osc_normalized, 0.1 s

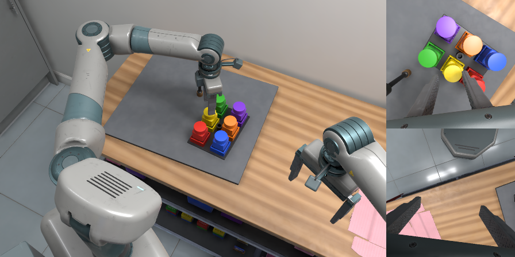R 510 -115 1098, 0 0 -100, 0 100 0, 128. L 559 362 931, 0 0 -100, -41 -91 0, 50. Base. Camera 68 -253 1958, 31 46 -83, 81 -59 -2

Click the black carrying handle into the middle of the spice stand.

[0.000, 0.000, 0.000, 0.000, 0.000, 0.000, -1.00, 0.048, 0.121, 0.068, 0.000, 0.000, 0.308, 0.22, 0.000, 0.000, 0.000]
